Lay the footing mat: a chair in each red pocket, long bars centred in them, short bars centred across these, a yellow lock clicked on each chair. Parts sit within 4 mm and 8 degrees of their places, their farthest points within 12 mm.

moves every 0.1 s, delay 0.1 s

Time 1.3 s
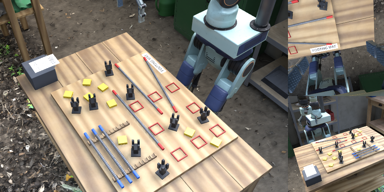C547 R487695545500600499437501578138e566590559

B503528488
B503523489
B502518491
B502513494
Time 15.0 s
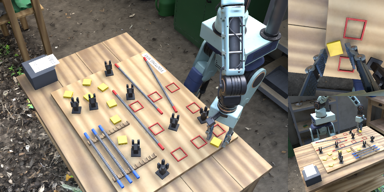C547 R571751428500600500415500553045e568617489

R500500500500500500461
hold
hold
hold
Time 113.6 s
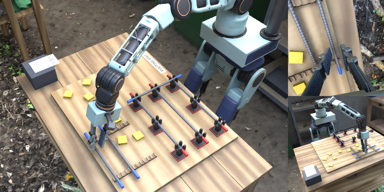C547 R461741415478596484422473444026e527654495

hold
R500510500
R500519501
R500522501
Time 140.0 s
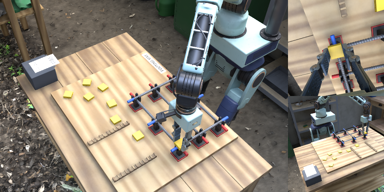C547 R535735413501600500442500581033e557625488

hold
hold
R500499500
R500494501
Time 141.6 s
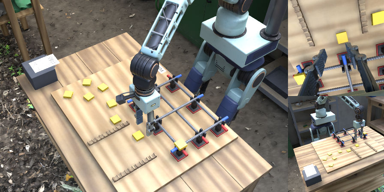C547 R502735430501600500441501581052e543626497

R492517504
R496512502
R498508501
hold
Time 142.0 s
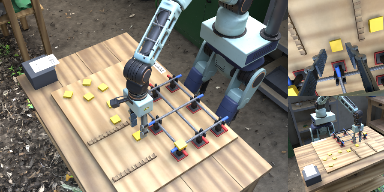C547 R497742433501600500441501581052e540630497

R500501500
hold
hold
R500510500
R499519499
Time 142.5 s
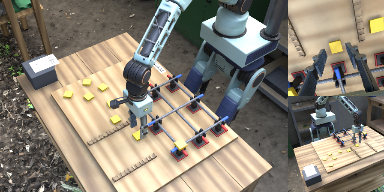C547 R497743433500600500441501581052e540630497

R499521499
R500515499
R501507501
R500502500
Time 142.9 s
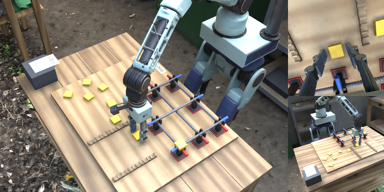C547 R497751432501600500441500581052e538634495

hold
R500501500500500500490
R500501500500500500460
R500501500500500500460
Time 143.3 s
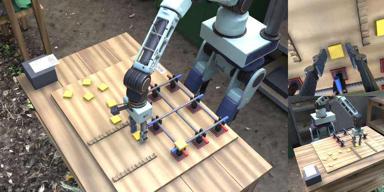C547 R497751433500600500441501581050e538634495

R500501500500500500460
R499501501500500500490
R499501501500500500490
R499501500500500500490
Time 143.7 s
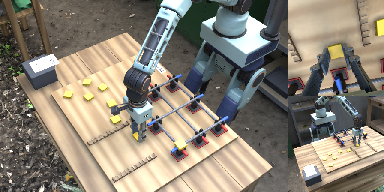C547 R497751432500600500441501581033e538634495

R499500500
R500498500
R500494500
R500489500
R501478500
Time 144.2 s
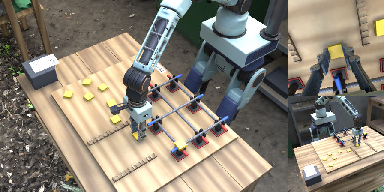C547 R497750432500600500441501581033e538634495

R502468501
R505462503
R508466505
R515475507
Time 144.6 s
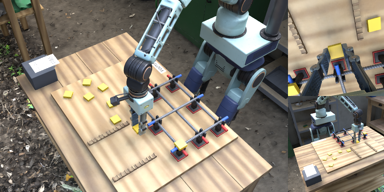C547 R498738433500600499441501581033e541627498

R522485511
R525492513e511480512
R525494513500501500500
R521496511
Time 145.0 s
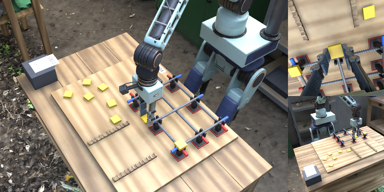C547 R506730437500600499441501581033e547617503

R517498508
R511499505501500499500
R507499503
R503499502
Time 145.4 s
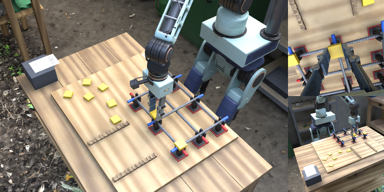C547 R514729441500600499442500581033e551612507

hold
hold
hold
R500508500
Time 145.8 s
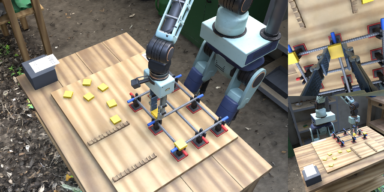C547 R514728442501600500442500581033e551612507

R499515500
R499516500
R500512500
R501511500
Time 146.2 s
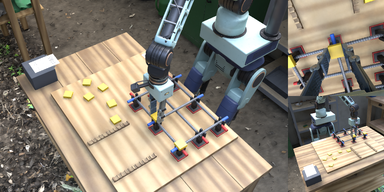C547 R514734442501600500442500581033e550614505

R500512500
R500514500
R500517500
R500518500
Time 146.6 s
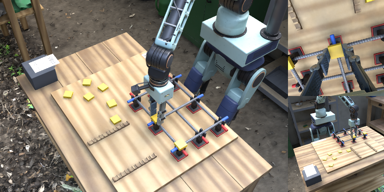C547 R514736442500600499442501581033e549615504

R500516500
R500512500
R500508500
R501507500
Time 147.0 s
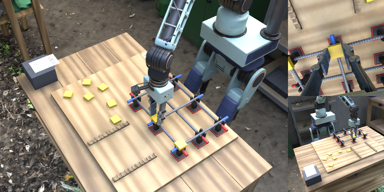C547 R514736442500600500442500581033e549615504

hold
hold
R500502500
R500497500
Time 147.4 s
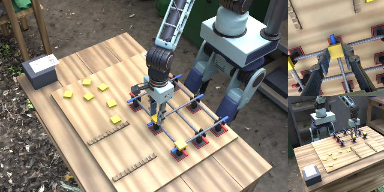C547 R514736442500600500442500581033e549615504

hold
R500497500
hold
hold
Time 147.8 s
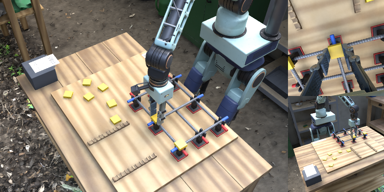C547 R514736442501600500442500581033e549615504

hold
R501500500
R500501500500500500515
R500501500
hold
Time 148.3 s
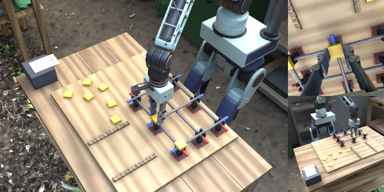C547 R514736442501600500442500581034e549615504

hold
R500500500
R500494501
R499487501
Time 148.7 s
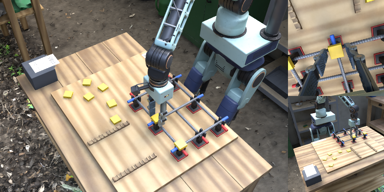C547 R514736442501600500442500581048e549615504

R494478505
R487474509
R475482517500501500500
R466494524500503500500
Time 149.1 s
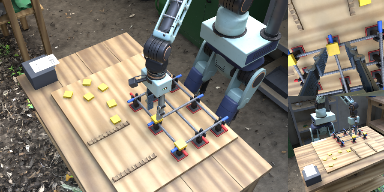C547 R511727444500600500442500581048e550611508

R460506528500504500500
R460514528500504500504
R461517527500503500500
R461518528500503500500
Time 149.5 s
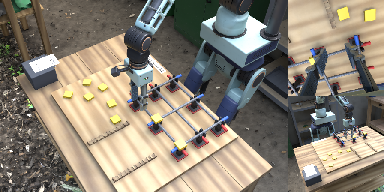C547 R495728454501600499446501584050e544613512

R462517526500504500500
R465517524500504500500
R470516522500503501500
R475515518500502501500
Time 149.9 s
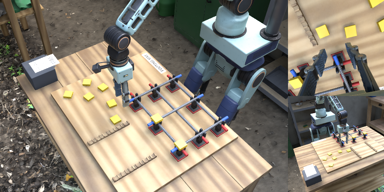C547 R479736465501600499451501587052e534620515

R481512513
R485511510500501500500
R491509506
R496506503
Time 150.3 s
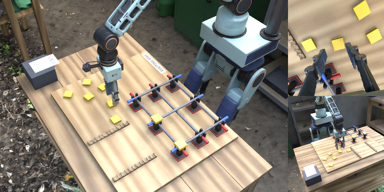C547 R469742472501600499453501588052e529626517

R499503501
hold
hold
hold
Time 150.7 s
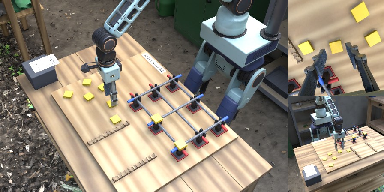C547 R468743473501600499453501588052e528627517

hold
R500509500
R499518500
R500520500
R500514500e495507500
